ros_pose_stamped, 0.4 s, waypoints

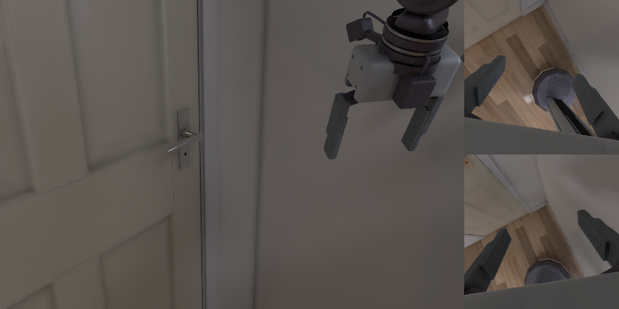R 484 44 1232, 55 34 -77, 51 -86 -1, 104. L 256 388 1143, 40 -5 -91, -1 -100 6, 104. Camera -197 662 1310, 92 -17 -35, -17 -98 1
right_pose: {position: {x: 0.4838, y: 0.0444, z: 1.2317}, orientation: {x: -0.906, y: -0.250, z: -0.329, w: 0.095}}
right_gripper: {position: 0.1040}
left_pose: {position: {x: 0.2557, y: 0.3882, z: 1.1433}, orientation: {x: 0.978, y: 0.002, z: 0.205, w: 0.028}}
left_gripper: {position: 0.1040}

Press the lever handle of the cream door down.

right_pose: {position: {x: 0.4840, y: 0.0445, z: 1.2317}, orientation: {x: -0.906, y: -0.250, z: -0.329, w: 0.095}}
left_pose: {position: {x: 0.3084, y: 0.4183, z: 1.1360}, orientation: {x: 0.979, y: -0.049, z: 0.197, w: -0.004}}
